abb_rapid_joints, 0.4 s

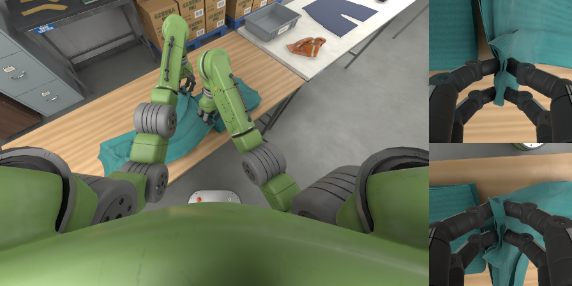R joints -28 -12 93 36 110 165 8, 445 17 989, -5 7 -100, -60 80 8, 3, tips 18 -10 144, 18 9 144, -18 9 144, -18 -10 144. L joints -7 26 64 21 58 -150 14, 607 143 988, -4 6 -100, -60 80 8, 2, tips 19 11 144, 18 -7 143, -18 -8 143, -18 9 144. Torso joints 697. Base. Head 0 66. Camera 93 -1 1520, 40 0 -91, 0 -100 0
T_ROB_R: MoveAbsJ [-28.1,-11.9,93.4,36.5,109.7,165.1,8.3], vmax, fine, tool0;
T_ROB_R: g_MoveTo 3.1;
T_ROB_R: Set_thumb [18.1,-10.4,144.1];
T_ROB_R: Set_index [18.4,8.8,143.7];
T_ROB_R: Set_middle [-18.4,9.1,143.7];
T_ROB_R: Set_ring [-18.4,-9.7,144.0];
T_ROB_L: MoveAbsJ [-7.3,25.6,64.1,20.9,58.0,-149.6,14.4], vmax, fine, tool0;
T_ROB_L: g_MoveTo 1.7;
T_ROB_L: Set_thumb [18.7,10.7,144.1];
T_ROB_L: Set_index [18.4,-7.0,142.6];
T_ROB_L: Set_middle [-18.4,-8.3,143.2];
T_ROB_L: Set_ring [-18.4,9.1,143.7];
Set_torso [696.7];
Set_base [0.0,0.0,0.0];
Set_head [0.0,66.0];

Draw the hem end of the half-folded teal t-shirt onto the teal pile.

T_ROB_R: MoveAbsJ [-28.1,-11.9,93.4,36.5,109.7,165.1,8.4], vmax, fine, tool0;
T_ROB_R: g_MoveTo 0.0;
T_ROB_R: Set_thumb [18.0,11.0,132.2];
T_ROB_R: Set_index [18.4,-22.0,124.6];
T_ROB_R: Set_middle [-18.4,-22.7,123.8];
T_ROB_R: Set_ring [-18.4,22.3,124.0];
T_ROB_L: MoveAbsJ [-7.4,25.7,64.0,20.9,57.9,-149.6,14.4], vmax, fine, tool0;
T_ROB_L: g_MoveTo 0.0;
T_ROB_L: Set_thumb [18.2,-11.0,132.1];
T_ROB_L: Set_index [18.4,21.8,124.7];
T_ROB_L: Set_middle [-18.4,21.4,125.1];
T_ROB_L: Set_ring [-18.4,-22.0,124.5];
Set_base [-0.1,-0.4,0.0];
Set_head [0.1,65.9];
